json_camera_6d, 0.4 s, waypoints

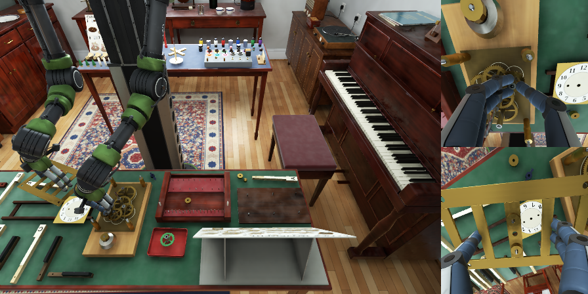R -628 127 879, 1 71 71, 92 27 -28, 109, tips 0 -63 146, 12 64 147, -12 63 147. L -430 229 860, 6 71 70, -99 -7 15, 3, tips 0 11 145, 12 -9 146, -12 -8 146. Base. Camera 1655, -1 -71 -71
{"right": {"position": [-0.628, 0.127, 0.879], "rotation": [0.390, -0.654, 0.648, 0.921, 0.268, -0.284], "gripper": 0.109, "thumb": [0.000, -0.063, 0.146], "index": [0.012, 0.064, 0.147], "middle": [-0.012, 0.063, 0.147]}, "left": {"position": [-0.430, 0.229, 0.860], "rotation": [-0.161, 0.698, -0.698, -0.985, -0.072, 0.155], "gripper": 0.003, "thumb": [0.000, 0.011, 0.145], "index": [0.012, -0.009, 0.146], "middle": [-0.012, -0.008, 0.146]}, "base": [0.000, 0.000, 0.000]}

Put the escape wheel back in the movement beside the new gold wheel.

{"right": {"position": [-0.627, 0.126, 0.878], "rotation": [0.390, -0.653, 0.649, 0.921, 0.268, -0.283], "gripper": 0.094, "thumb": [0.000, -0.028, 0.147], "index": [0.012, 0.037, 0.149], "middle": [-0.012, 0.036, 0.149]}, "left": {"position": [-0.430, 0.229, 0.860], "rotation": [-0.171, 0.696, -0.698, -0.983, -0.077, 0.165], "gripper": 0.018, "thumb": [0.000, 0.019, 0.146], "index": [0.012, -0.017, 0.146], "middle": [-0.012, -0.017, 0.147]}, "base": [0.000, 0.000, 0.000]}
